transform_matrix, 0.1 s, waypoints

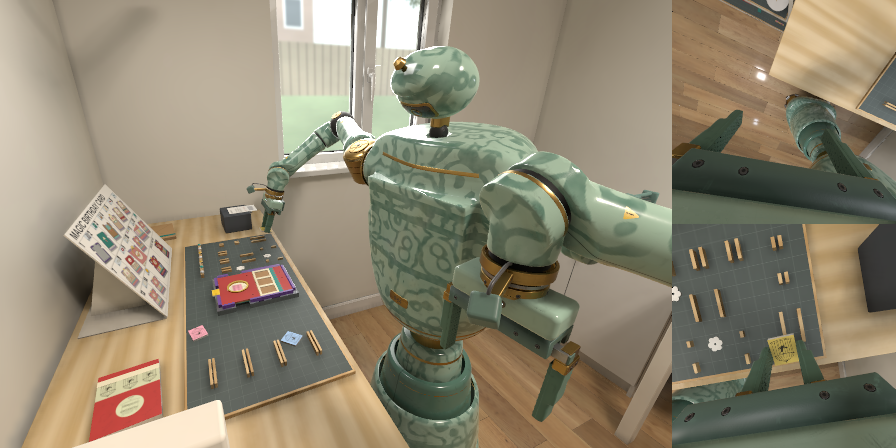R 234 -625 66, 28 -7 -96, -15 -99 3, 33. L 335 320 250, -1 0 -100, -1 -100 0, 110. Base. Camera 651 453 555, -52 -76 -39, -83 56 1
right matrix: 0.948 -0.154 0.277 0.234 -0.139 -0.988 -0.073 -0.625 0.285 0.031 -0.958 0.066; gripper: 0.033
left matrix: 1.000 -0.008 -0.009 0.335 -0.008 -1.000 -0.003 0.320 -0.009 0.003 -1.000 0.250; gripper: 0.110
base: 0.000 0.000 0.000

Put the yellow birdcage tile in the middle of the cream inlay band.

right matrix: 0.970 0.065 0.234 0.263 0.083 -0.994 -0.066 -0.562 0.228 0.083 -0.970 0.069; gripper: 0.031
left matrix: 1.000 0.000 -0.001 0.336 0.000 -1.000 0.000 0.319 -0.001 0.000 -1.000 0.250
